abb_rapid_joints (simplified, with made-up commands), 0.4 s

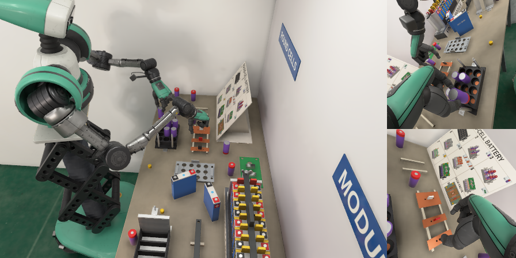R joints 33 12 -31 89 24 -72 4, 553 -47 914, 0 0 -100, 88 48 0, 33, tips 15 14 124, 15 79 126, 6 43 74, -10 41 66, -21 40 59. L joints 24 46 -34 121 61 -70 -14, 398 103 944, 0 0 -100, -49 87 0, 14, tips 17 -25 124, 16 -64 125, 6 -45 63, -10 -43 56, -22 -41 51. Torso joints 337. Base. Camera 322 -1040 1785, 16 74 -65, 98 -20 1
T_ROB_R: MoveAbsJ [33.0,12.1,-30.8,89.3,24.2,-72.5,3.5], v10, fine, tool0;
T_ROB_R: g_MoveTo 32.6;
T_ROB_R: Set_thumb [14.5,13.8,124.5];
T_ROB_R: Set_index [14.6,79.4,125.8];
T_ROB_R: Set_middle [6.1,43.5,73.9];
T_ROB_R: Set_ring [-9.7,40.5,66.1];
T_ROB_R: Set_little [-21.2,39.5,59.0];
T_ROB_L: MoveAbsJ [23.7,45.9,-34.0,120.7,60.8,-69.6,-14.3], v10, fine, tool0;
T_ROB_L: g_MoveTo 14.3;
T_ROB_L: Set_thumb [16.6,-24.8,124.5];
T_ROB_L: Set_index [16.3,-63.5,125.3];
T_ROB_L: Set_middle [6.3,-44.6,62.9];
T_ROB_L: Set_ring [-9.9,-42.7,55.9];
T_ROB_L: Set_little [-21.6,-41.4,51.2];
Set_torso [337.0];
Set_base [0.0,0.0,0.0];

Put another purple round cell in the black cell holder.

T_ROB_R: MoveAbsJ [42.2,11.8,-33.6,74.3,18.4,-67.2,18.9], v200, fine, tool0;
T_ROB_R: g_MoveTo 32.5;
T_ROB_R: Set_thumb [14.6,13.9,124.5];
T_ROB_R: Set_index [14.7,79.5,125.8];
T_ROB_R: Set_middle [6.6,43.2,73.8];
T_ROB_R: Set_ring [-9.8,40.5,65.6];
T_ROB_R: Set_little [-21.2,38.8,59.7];
T_ROB_L: MoveAbsJ [23.7,45.9,-34.0,120.7,60.8,-69.6,-14.4], v10, fine, tool0;
T_ROB_L: g_MoveTo 0.0;
T_ROB_L: Set_thumb [18.3,-42.6,120.1];
T_ROB_L: Set_index [18.4,-47.0,119.6];
T_ROB_L: Set_middle [6.3,-44.6,62.8];
T_ROB_L: Set_ring [-10.0,-42.9,55.5];
T_ROB_L: Set_little [-21.0,-40.6,51.9];
Set_base [0.2,0.1,0.0];
